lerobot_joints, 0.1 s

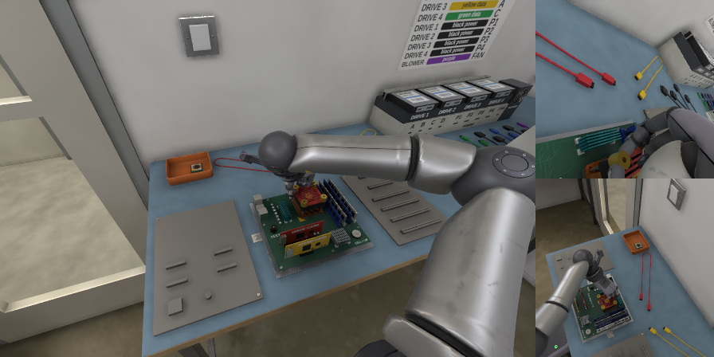R joints 144 63 40 117 76 96 -67, 449 -315 57, 0 0 -100, 34 -94 0, 4, tips 15 27 90, 15 49 92, 6 37 54, -8 34 49. Torso joints 651. Base. Head -30 42. Camera 123 -44 475, 64 -37 -67, -50 -87 0
{"j1.pos": 144.0, "j2.pos": 63.2, "j3.pos": 39.7, "j4.pos": 116.8, "j5.pos": 75.6, "j6.pos": 95.9, "j7.pos": -66.9, "grip.pos": 5, "thumb_x.pos": 14.7, "thumb_y.pos": 26.6, "thumb_z.pos": 90.1, "index_x.pos": 15.5, "index_y.pos": 49.1, "index_z.pos": 91.6, "middle_x.pos": 5.7, "middle_y.pos": 36.9, "middle_z.pos": 54.3, "ring_x.pos": -8.0, "ring_y.pos": 34.4, "ring_z.pos": 48.6, "t1.pos": 651.5, "forward.pos": 0.0, "left.pos": 0.0, "turn_left.pos": 0.0, "pan.pos": -30.1, "tilt.pos": 42.0}

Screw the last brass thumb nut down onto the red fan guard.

{"j1.pos": 138.7, "j2.pos": 49.9, "j3.pos": 38.5, "j4.pos": 103.1, "j5.pos": 93.7, "j6.pos": 103.5, "j7.pos": -39.6, "grip.pos": 0, "thumb_x.pos": 15.7, "thumb_y.pos": 35.6, "thumb_z.pos": 86.1, "index_x.pos": 17.4, "index_y.pos": 40.2, "index_z.pos": 86.7, "middle_x.pos": 5.7, "middle_y.pos": 37.6, "middle_z.pos": 53.3, "ring_x.pos": -9.0, "ring_y.pos": 35.4, "ring_z.pos": 47.6, "t1.pos": 651.1, "forward.pos": -0.1, "left.pos": -0.1, "turn_left.pos": 0.0, "pan.pos": -30.2, "tilt.pos": 42.0}
